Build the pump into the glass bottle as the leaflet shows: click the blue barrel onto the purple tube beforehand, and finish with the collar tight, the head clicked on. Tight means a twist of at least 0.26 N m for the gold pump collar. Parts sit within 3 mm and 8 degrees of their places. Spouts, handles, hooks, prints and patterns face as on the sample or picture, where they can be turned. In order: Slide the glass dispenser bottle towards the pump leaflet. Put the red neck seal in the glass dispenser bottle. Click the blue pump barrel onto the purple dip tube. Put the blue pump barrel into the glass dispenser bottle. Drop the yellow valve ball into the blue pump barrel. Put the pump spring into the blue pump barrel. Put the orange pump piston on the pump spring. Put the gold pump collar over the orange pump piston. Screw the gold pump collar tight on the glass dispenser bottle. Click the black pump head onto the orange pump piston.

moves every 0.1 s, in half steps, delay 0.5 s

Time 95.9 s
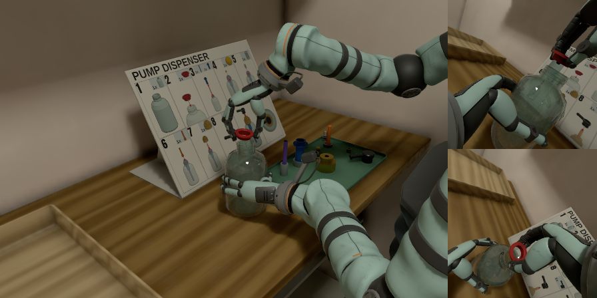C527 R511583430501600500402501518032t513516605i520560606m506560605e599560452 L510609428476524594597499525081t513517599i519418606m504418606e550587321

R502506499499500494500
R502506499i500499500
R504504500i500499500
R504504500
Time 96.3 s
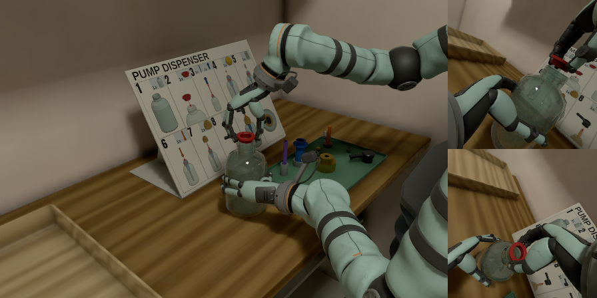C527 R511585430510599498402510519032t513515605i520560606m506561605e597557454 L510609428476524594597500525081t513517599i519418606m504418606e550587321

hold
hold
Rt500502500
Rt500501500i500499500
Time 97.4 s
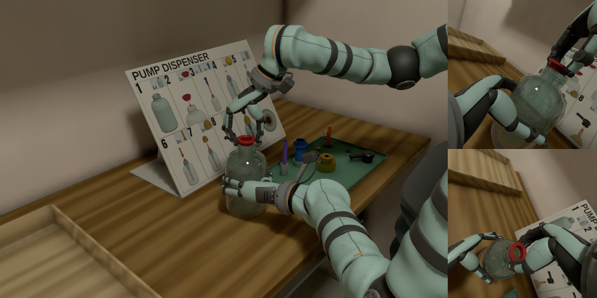C527 R511586430514599497403514518034t513515605i520560605m506562605e596556453 L510609428476524594597499525081t513518599i519418606m504419606e550587321

Ri500502500
R502496499501500502500t500501500i500499500
R503494498500500504500i500498500
R504490500502500508500i500498500
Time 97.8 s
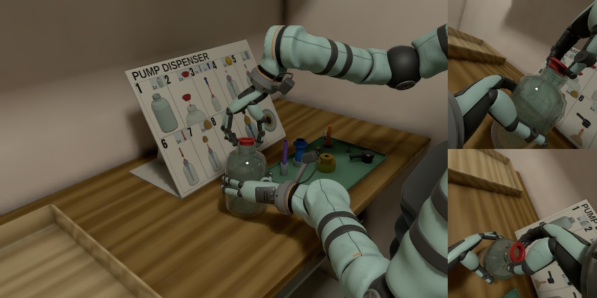C527 R512587430514599497403514518044t513510605i520567605m506567605e596556453 L510609428476524594597499525081t513518599i519418606m504419606e550587321

R504486500503500514500
R503484498503500517500
R503486498503500514500
R503490498503500510500
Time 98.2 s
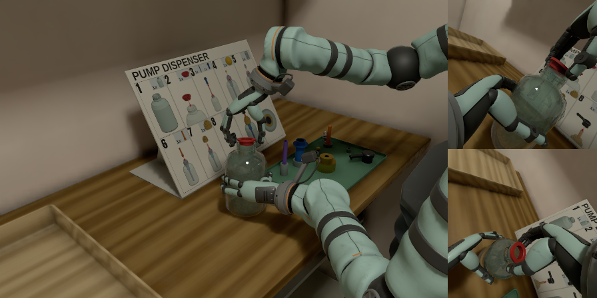C527 R512587430513599497403514518046t513510605i520569605m506568605e596556453 L510609428476524594597499525081t513518599i519418606m504419606e550587321

R502494499
R502496499
hold
hold
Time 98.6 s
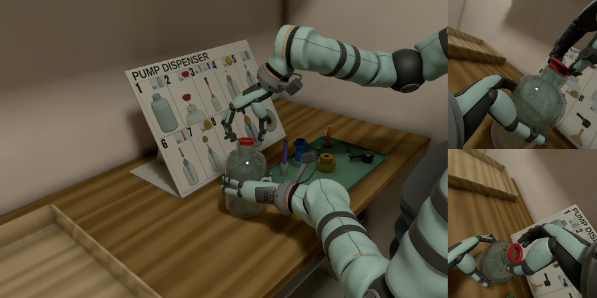C527 R512584430502600500402502518044t513511605i520568605m506568605e600558455 L510609428476524594597500525081t513518599i519418606m504419606e550587321

R502494499500504500500
R500490500500514500500
R499492498500534500500e486500487
R501496497500558500500e474488487
R501498497500582500500e460482474
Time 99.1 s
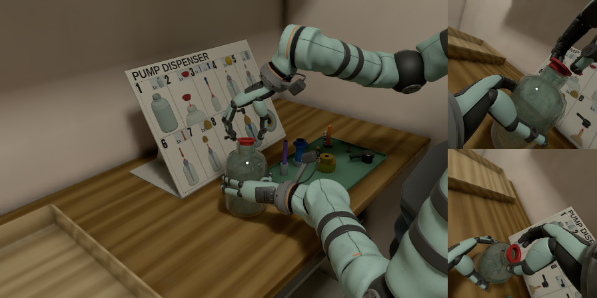C527 R512583430500600500402500518044t513511605i520568605m506568605e600559455 L510609428476524594597499525081t513518599i519418606m504419606e550587321

R500496500500598500500
R499496498501598502500e454510409
R502498495502592499500e455494420
R503498496502578499500e456478442
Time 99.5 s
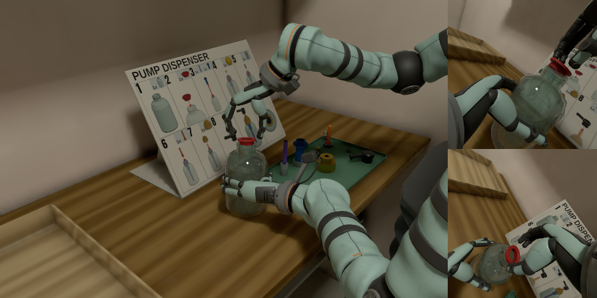C527 R512583430500600499407501537044t513511605i520568605m506568605e599559453 L510609428476524594597500525081t513518599i519418606m504419606e550587321

R502500499502562499500e465474458
R502502499502542499500
R503502501501524502500e487488484
R503502501501512502500
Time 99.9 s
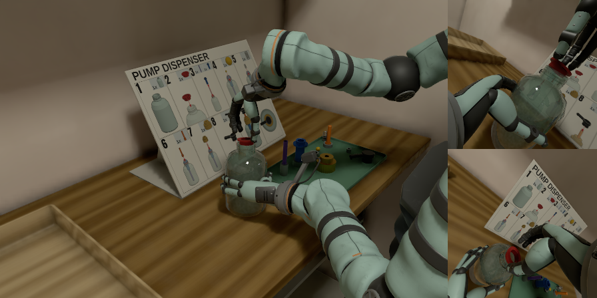C527 R511582430500600499462501592044t513511605i520568605m506568605e587557437 L510609428476524594597499525081t513518599i519418606m504419606e550587321

hold
hold
R504496503
R503496505e499492514
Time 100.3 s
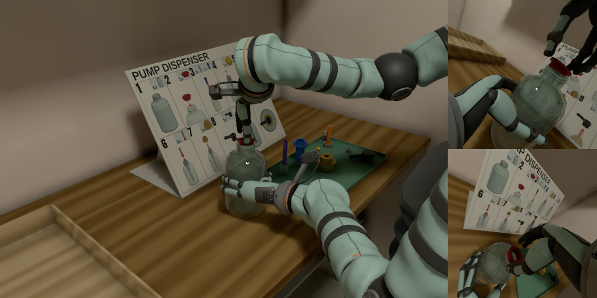C527 R511583430500600500494500600044t513511605i520568605m506568605e582554430 L510609428476524594597499525081t513518599i519418606m504419606e550587321

R503498505e497488520
R504498507e498490517
R503496505e500492512
R502496503e499492510
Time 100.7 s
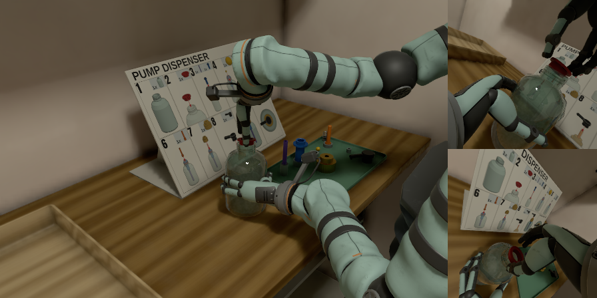C527 R511584430500600500497500600044t513511605i520568605m506568605e581553430 L510609428476524594597499525081t513518599i519418606m504419606e550587321

hold
Rt500501499
R503496501
hold
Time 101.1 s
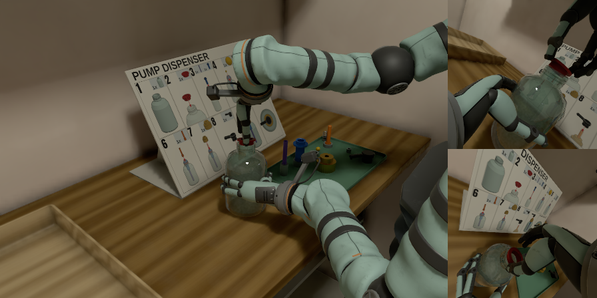C527 R511584431500600500497500600045t513511605i520568605m506568605e581551433 L510609428476524594597499525081t513518599i519418606m504419606e550587321

Rt500502500
hold
R504498500
R505498502t500502500
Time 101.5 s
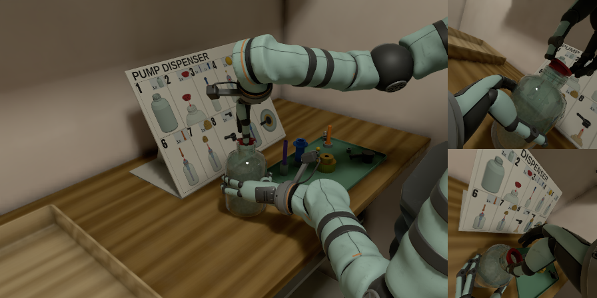C527 R511584432500600500497500600045t513510604i520568605m506568605e581551434 L510609428476524594597499525081t513518599i519418606m504419606e550587321

hold
hold
Rt500503500
hold
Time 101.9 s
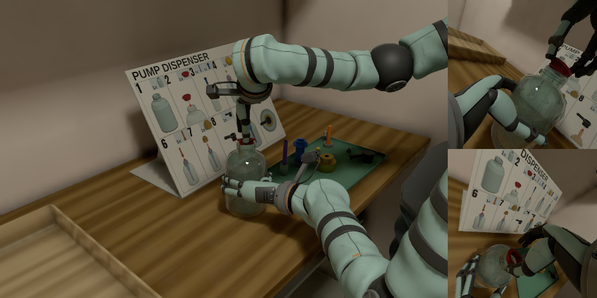C527 R511584432500600500497500600045t513510604i520568605m506568605e581551434 L510609428476524594597499525081t513518599i519418606m504419606e550587321

hold
R502496503e499492510
Re499488514
R503498505t500504500
Rt500503500
hold
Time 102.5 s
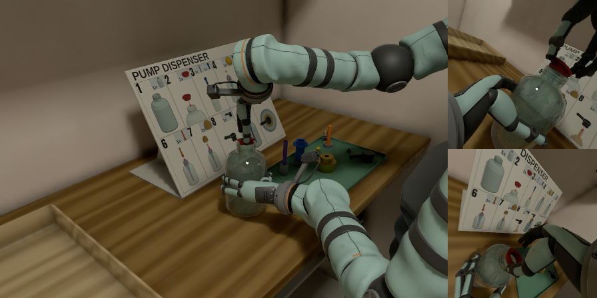C527 R511584432500600500497500600045t513510604i520568605m506568605e581551434 L510609428476524594597499525081t513518599i519418606m504419606e550587321

R504496500e498492508
R503496498e496490509
R503492498t500504500e497490506
R503488498e497488506
